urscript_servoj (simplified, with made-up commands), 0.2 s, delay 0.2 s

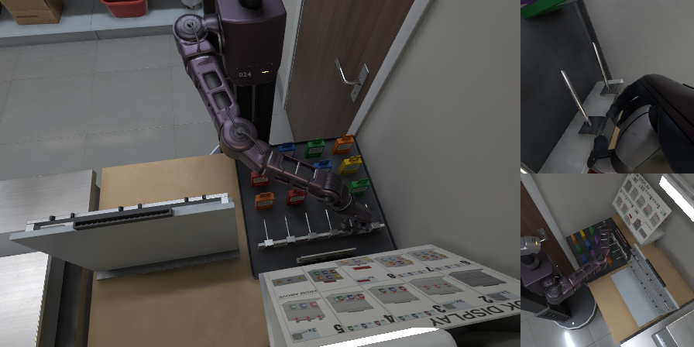R joints 76 -8 -94 50 73 -33 -34, 598 208 930, 50 -2 -87, 4 100 0, 12, tips 14 21 91, 14 55 92, 5 37 62, -8 34 55, -18 33 50. Torso joints 710. Base. Camera 783 -149 1768, -44 13 -89, 21 98 4
servoj([1.3224, -0.1350, -1.6483, 0.8798, 1.2746, -0.5776, -0.5858])
rq_move(216)
set_thumb([0.014, 0.021, 0.091])
set_index([0.014, 0.055, 0.092])
set_middle([0.005, 0.037, 0.062])
set_ring([-0.008, 0.034, 0.055])
set_little([-0.018, 0.033, 0.050])
set_torso([0.710])
set_base([0.000, 0.000, 0.0000])

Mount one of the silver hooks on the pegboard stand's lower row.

servoj([1.3216, -0.1355, -1.6483, 0.8765, 1.2756, -0.5775, -0.5887])
rq_move(255)
set_thumb([0.015, 0.033, 0.086])
set_index([0.016, 0.045, 0.086])
set_middle([0.005, 0.037, 0.059])
set_ring([-0.008, 0.034, 0.052])
set_little([-0.017, 0.033, 0.048])
set_base([0.000, 0.000, -0.0001])
